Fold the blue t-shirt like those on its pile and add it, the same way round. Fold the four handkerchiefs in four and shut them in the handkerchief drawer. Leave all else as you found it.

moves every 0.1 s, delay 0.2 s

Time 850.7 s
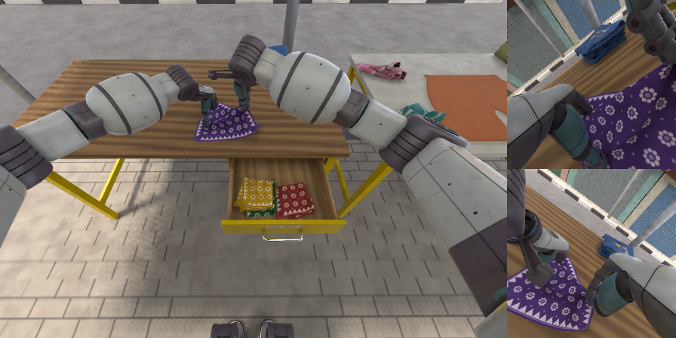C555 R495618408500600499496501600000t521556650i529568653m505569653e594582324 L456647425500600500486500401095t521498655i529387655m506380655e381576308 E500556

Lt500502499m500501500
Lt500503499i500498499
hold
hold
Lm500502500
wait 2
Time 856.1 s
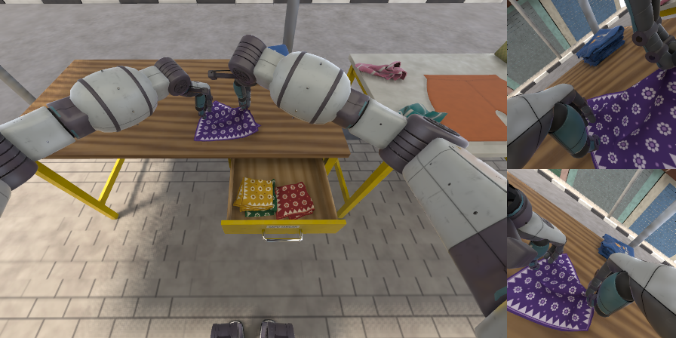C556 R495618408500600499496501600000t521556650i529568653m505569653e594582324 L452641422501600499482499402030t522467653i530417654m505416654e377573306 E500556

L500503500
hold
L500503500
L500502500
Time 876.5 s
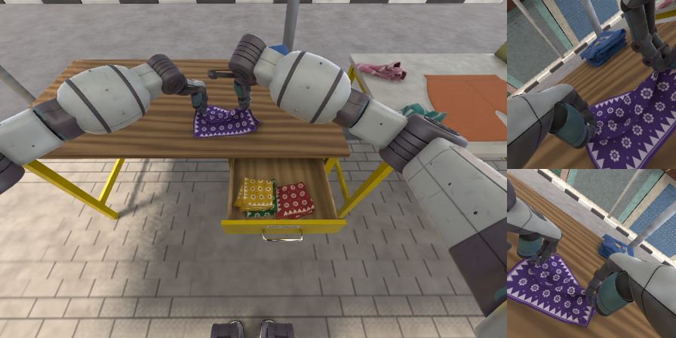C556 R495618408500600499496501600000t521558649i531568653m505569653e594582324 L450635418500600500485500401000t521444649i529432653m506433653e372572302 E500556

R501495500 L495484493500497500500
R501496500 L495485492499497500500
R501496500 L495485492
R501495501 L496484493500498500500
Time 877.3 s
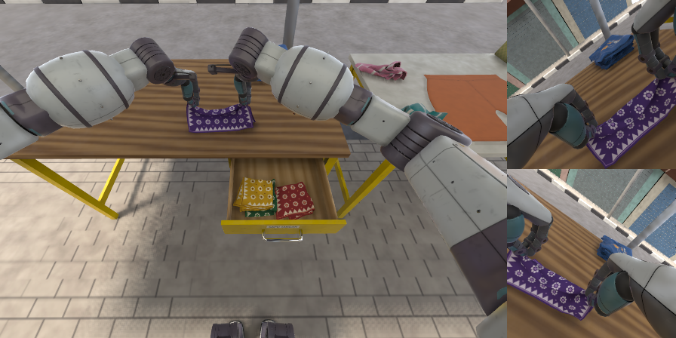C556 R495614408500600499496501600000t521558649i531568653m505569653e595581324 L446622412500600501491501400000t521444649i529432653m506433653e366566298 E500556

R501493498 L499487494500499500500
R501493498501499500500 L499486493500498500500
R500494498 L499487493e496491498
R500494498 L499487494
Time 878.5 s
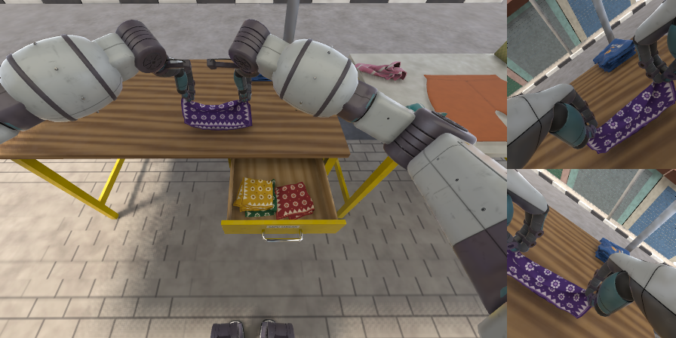C556 R496610407500600500495500600000t521558649i531568653m505569653e596579325 L445612407501600500494500400000t521444649i529432653m506433653e363562296 E500556

hold
hold
hold
hold
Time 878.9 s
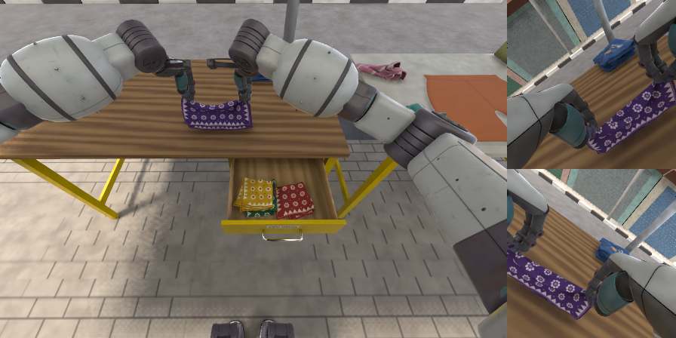C556 R496610407500600500495500600000t521558649i531568653m505569653e596579325 L445612407501600500494500400000t521444649i529432653m506433653e363562296 E500556

hold
hold
hold
hold
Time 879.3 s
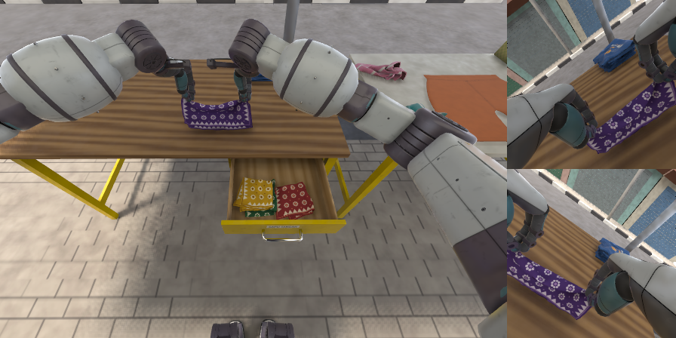C556 R496610407500600500495500600000t521558649i531568653m505569653e596579325 L445612407501600500494500400000t521444649i529432653m506433653e363562296 E500556

hold
hold
hold
hold
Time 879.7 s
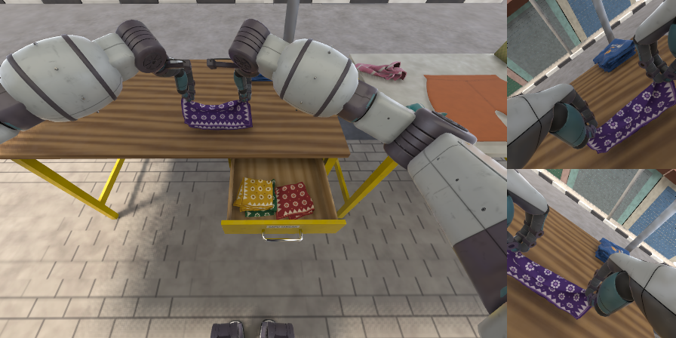C556 R496610407500600500495500600000t521558649i531568653m505569653e596579325 L445612407501600500494500400000t521444649i529432653m506433653e363562296 E500556

hold
hold
hold
hold
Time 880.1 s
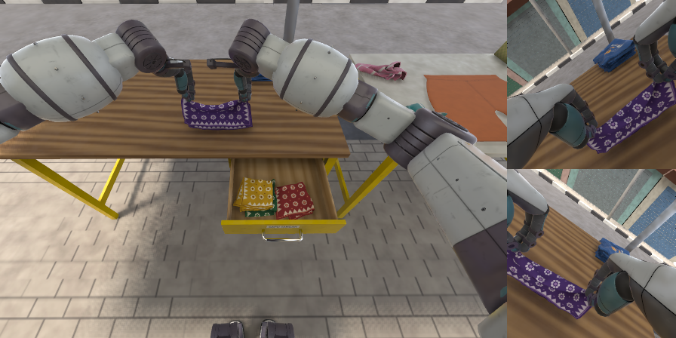C556 R496610407500600500495500600000t521558649i531568653m505569653e596579325 L445612407501600500494500400000t521444649i529432653m506433653e363562296 E500556

hold
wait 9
L499500500
R501500500
L499500500
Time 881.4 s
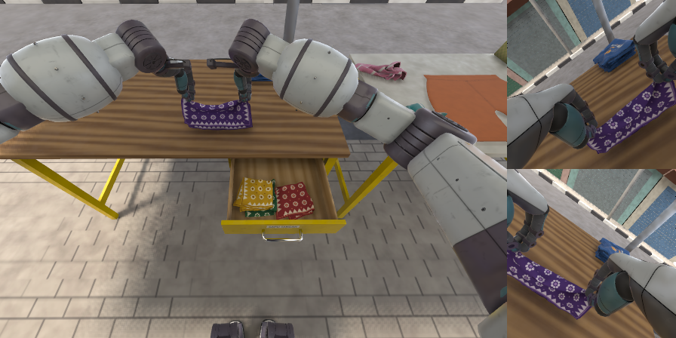C556 R496610407500600500495500600000t521558649i531568653m505569653e596579325 L445612407501600500494500400000t521444649i529432653m506433653e363562296 E500556

R502500500 L499500500
L498500500
hold
R501499500 L499500500
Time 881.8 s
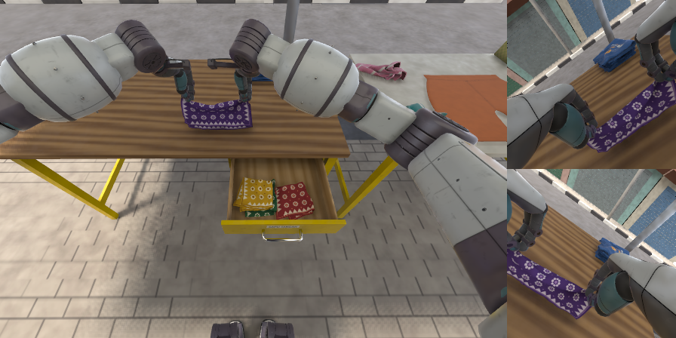C556 R496610407500600500495500600000t521558649i531568653m505569653e596579325 L445612407501600500494500400000t521444649i529432653m506433653e363562296 E500556

hold
hold
hold
hold
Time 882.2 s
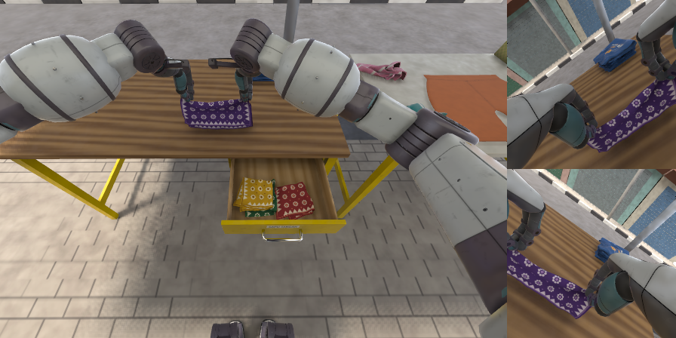C556 R497609407500600500495500600000t521558649i531568653m505569653e597579324 L444612407501600500494500400000t521444649i529432653m506433653e362562296 E500556

R500500486 L500500487
R500501473e511504495 L500500473
R501500466e513504494 L500500465
R501498466e511504494 L500500465500500501500
R500499467499500500500e509505493 L501500467
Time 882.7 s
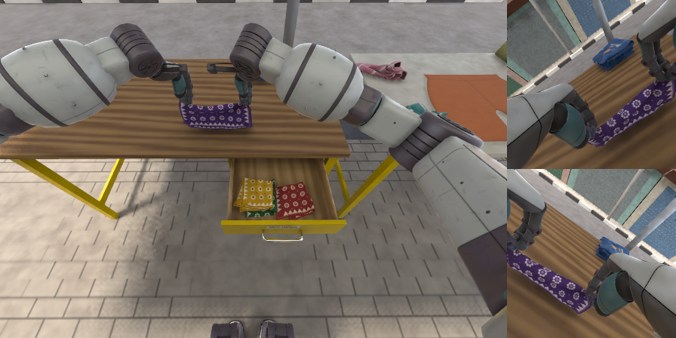C556 R497610399500600500495500600000t521558649i531568653m505569653e599580323 L444611399501600500494500400000t521444649i529432653m506433653e360562292 E500556

R501502468e508505493 L500502468
R501504469e508506493 L500503469
R500505469e507507494 L500504469
R500505469e506507494 L500505468
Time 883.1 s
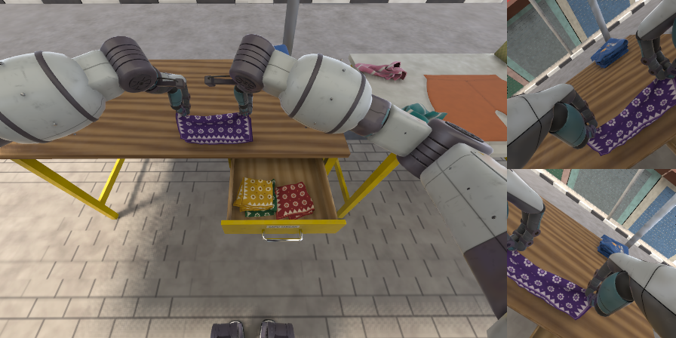C556 R497610386500600500495500600000t521558649i531568653m505569653e603582320 L444612386500600501494501400000t521444649i529432653m506433653e354561285 E500556

R500505469e506507494 L500505469
R500505469e505506494 L500505469
R500506470 L501507470
R500509478 L500509478
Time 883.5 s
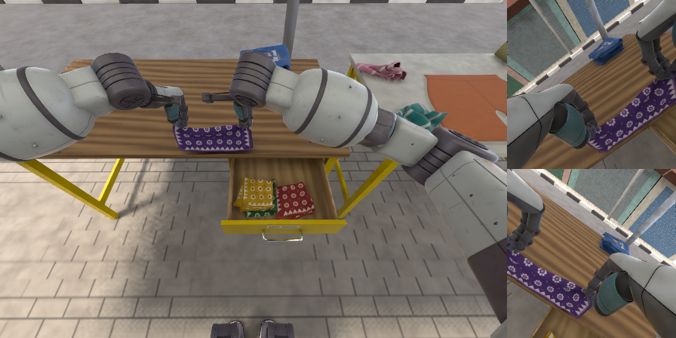C556 R497612373500600500495500600000t521558649i531568653m505569653e607585317 L444614373500600501494501400000t521444649i529432653m506433653e349560278 E500556

R500514486 L500514487
R500516492 L500516492
R500516493 L500516492
R500517492 L500516492
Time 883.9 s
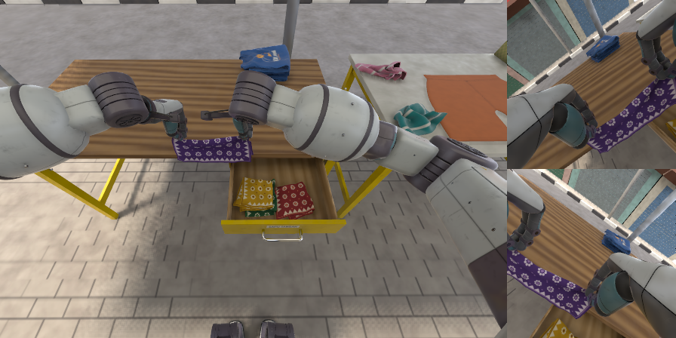C555 R497616364500600500495500600000t521558649i531568653m505569653e608589315 L444618365500600500494500400000t521444649i529432653m506433653e347561272 E500556

R500515492 L500516493e499502496
R500512502498500500500 L500513502498500500500e502501503
R500510513496500500500 L500510513496500500500
R500510519495500500500 L501509519495500500500
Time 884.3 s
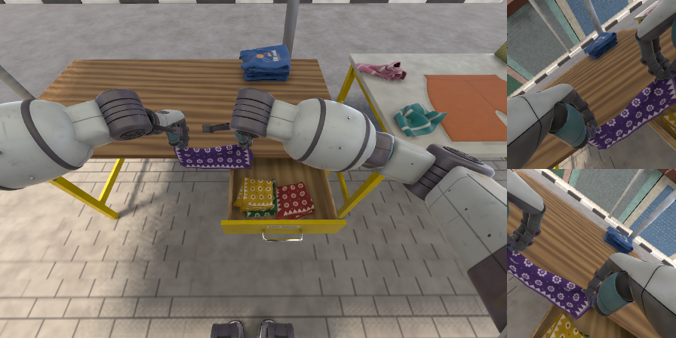C556 R497623362500600500495500600000t521558649i531568653m505569653e609592312 L444625362500600500494500400000t521444649i529432653m506433653e346563270 E500556

R500510520495500500500e496497505 L500509521495500500500
R500508519495500500500 L499508520496500500500
R500507519495500500500 L499507519496500500500
R500508522495500500500 L500508521495500500500
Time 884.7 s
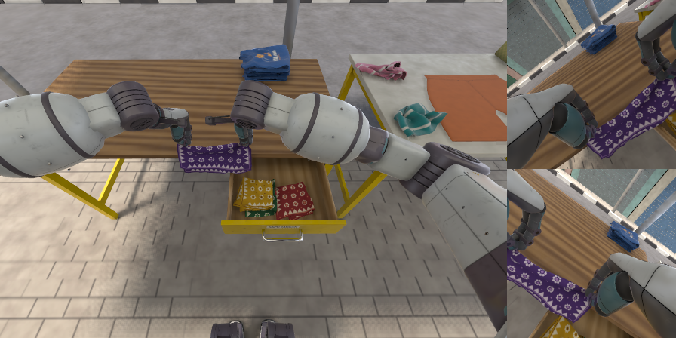C556 R497627368500600492495508600000t521558649i531568653m505569653e607592313 L444629369500600493494493400000t521444649i529432653m506433653e349564275 E500556

R500509525495500501500 L500509525494500500500
R500509527494500501500 L500510528494500500500e515502522
R500509528494500500500t503515494 L500509528494500500500
R500509527494500500500e488494509 L500508527494500500500
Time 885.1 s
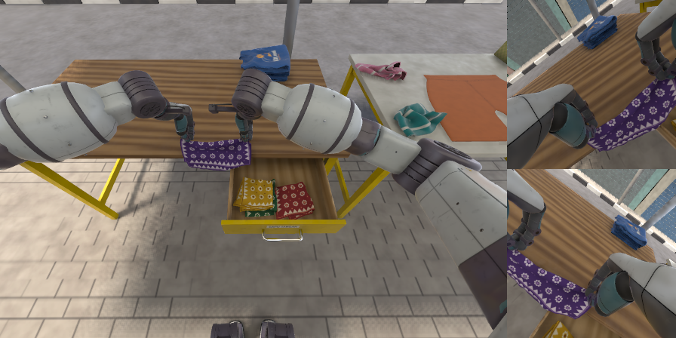C556 R497630378500599484495516599000t521558649i531568653m505569653e604591315 L444632378500599485494485401000t521444649i529432653m506433653e354567283 E500556

R500510526495500500500 L500508527494500500500
R500509527495500500500 L500508528495500500500
R500509528496501500500 L500509528496500500500
R500508529496501501500m501493497 L500509529496500501500
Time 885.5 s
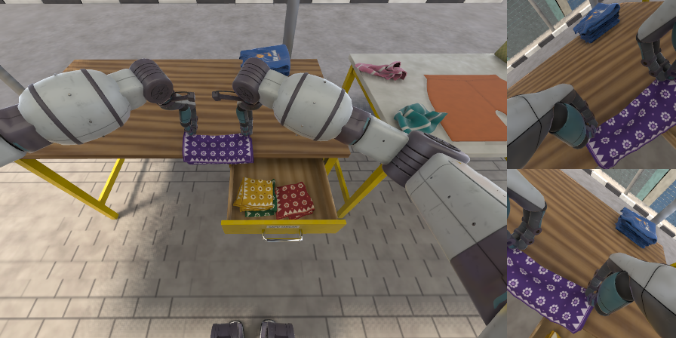C556 R497634389501597475495525597000t521558650i531568653m505569653e598589319 L444636389500597475493475403000t521444649i529432653m506433653e361568292 E500556

R500508529496500501500 L500508529496500501500
R500508529496500500500 L500508529496500500500e522500521
R500508526497500500500 L500507527496500500500
R500504516498500500500 L500505517
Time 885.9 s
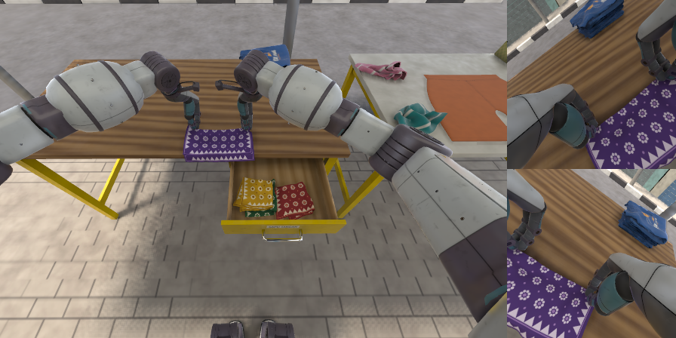C556 R497637401500595468495532595000t521558650i531568653m505568653e591588322 L444639401500595468493468405000t521444649i529432653m506433653e370570301 E500556

R501502505
R500499500
R500499499502500500500
hold
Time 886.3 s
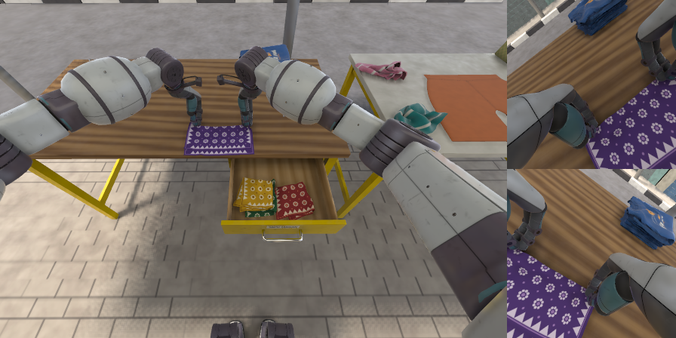C556 R497639406500593465495535593000t521558650i531568653m505568653e585586325 L444642406500594465493465406000t521444649i529432653m506433653e376570306 E500556

hold
hold
hold
hold
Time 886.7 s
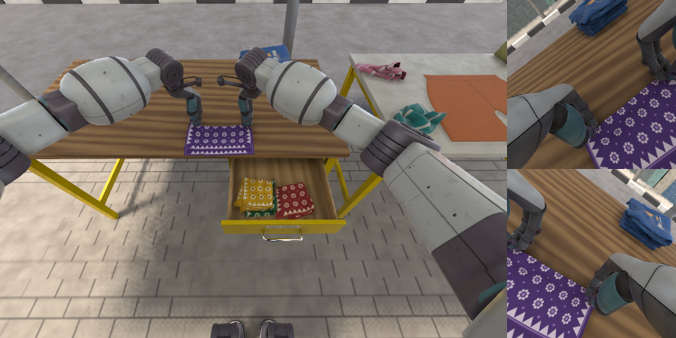C556 R497639406500594466495534594000t521558650i531568653m505568653e585587325 L444641406500594466494466406000t521444649i529432653m506433653e376570306 E500556

R500502509499500500500 L500502509499499500500
R500506518498500500500 L500505518498499500500
R500508523497500500500e482492509 L500508523497500500500
R500509522497500500500e483492509 L500509522
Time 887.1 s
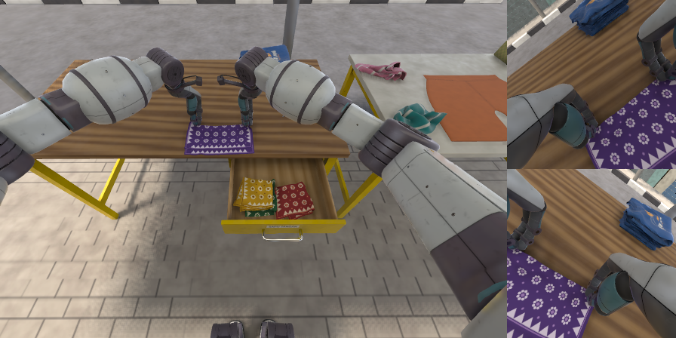C555 R497640409500594465495535594000t521558650i531568653m505568653e584587326 L444642409500594465494465406000t521444649i529432653m506433653e377570308 E500556

R500505518e486494506 L500506517499500500500
R500504512 L500504512
R500502510 L500502510
R500504510 L500504510
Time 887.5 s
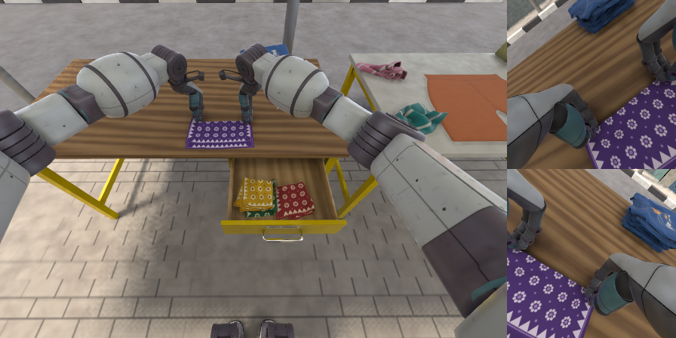C556 R497642416500592461495539592000t521558650i531568653m505568653e577583328 L444644416500592462494462408000t521444649i529432653m506433653e385571312 E500556

R500503507 L500503507
L500502503
hold
hold
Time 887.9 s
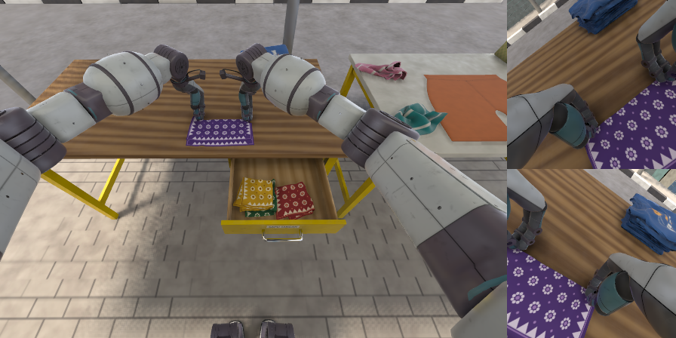C556 R497644420500592462495538592000t521558650i531568653m505568653e573583329 L444646420500593462494462408000t521444649i529432653m506433653e388571315 E500556

R500500500
hold
R500500502t503513495i499487495m501494498 L500501501t503488495i500513495m501504498
R500499503t502503499i499494498m501498499 L501500503500501499500t502497500i500506498m501500500
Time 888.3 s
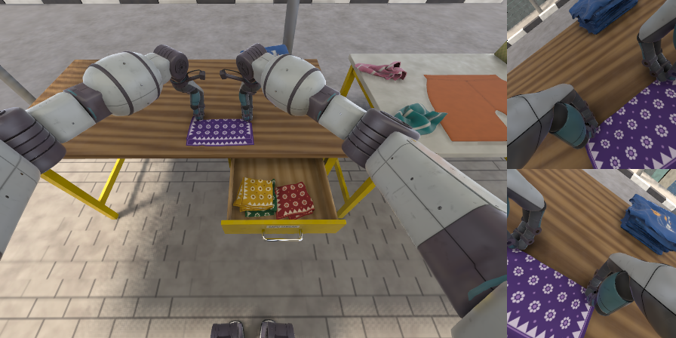C556 R497643420500593462495538592000t521558650i531568653m505568653e574583329 L444646420500593463494463407000t521444649i529432653m506433653e388572315 E500556

R499499504501500499500t501490503i499502501m500503501 L501499504t501510503i500496500m500494501
R500499504t500483503i500507501m500507501 L500499504t500516504i500492501m500491502
R500499504t500485503i499504501m500505501 L500498503i500494501m499493502
R500498504t500488501i500506500m500506500 L500498504t500511502i500493501m500494501
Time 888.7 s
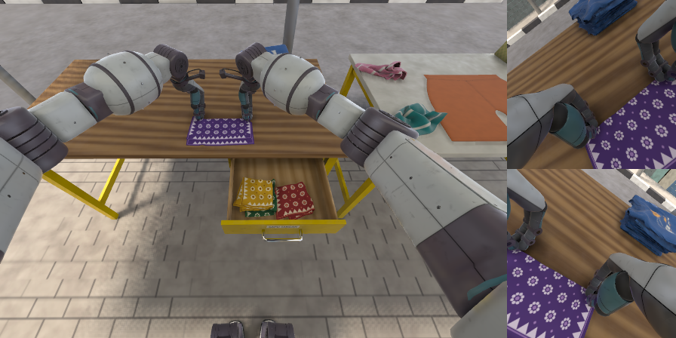C556 R497643421501593463495537593000t521553651i530569654m506570654e573582329 L444645421501593463493463407000t521448651i530431653m506430653e389572315 E500556

R500498504t500497500i500502500m500501500 L500498504t500504501i500497501m500498500
R500498504t500496500i500504500m500504500 L500498504t500505500i500495500m500495499
R500498503t500494500i500507500m500506500 L500497504t500507500i500493500m500493500
R499497503t500493500i500508500m500507500 L500497504t500506500m500494500
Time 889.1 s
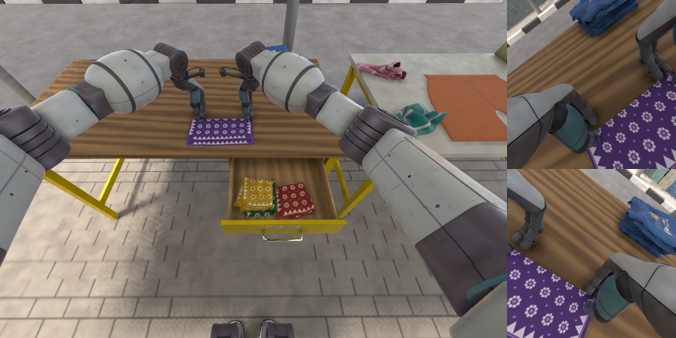C556 R497642423501593463495537593015t521540653i530575654m506576654e571581330 L444645422501593463493463408018t522461653i530423655m506423655e390571316 E500556

R500495504m500505500 L500495504
R500491505 L501491505i500499500
R500486505 L500486505
R500483504 L500483504e500489504
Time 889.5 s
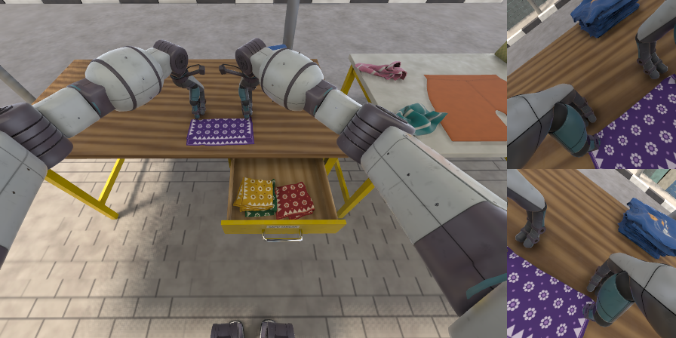C556 R497641424501593463496537593029t521533653i530583655m506583654e570580331 L444643424501593463493463408030t521467653i530417655m506417655e391571317 E500556

R500482504 L499482503
R500482504 L500482504
R500487503 L500487503
R501494502 L500494502
